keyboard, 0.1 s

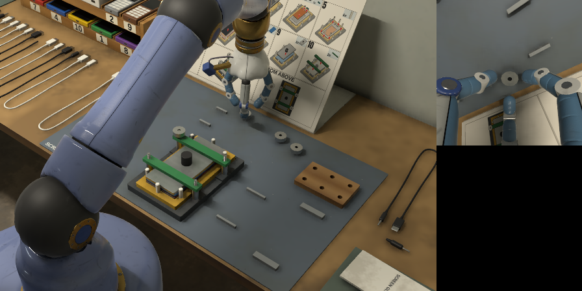R 79 828 1105, 0 100 0, 15 0 99, 38, tips 0 -26 146, 24 14 147, -23 14 147. Base. Camera 865, 1 65 76, 100 -2 0

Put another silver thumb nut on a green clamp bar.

> a1 f5 w1 x9
